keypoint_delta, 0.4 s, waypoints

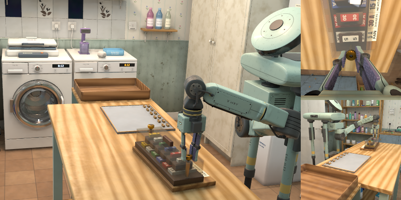R 169 584 1322, 0 100 0, 93 0 36, 24. Base. Camera 708, 2 28 96, 100 -6 0

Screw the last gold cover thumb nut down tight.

R499500502513500531491500466 B500500500
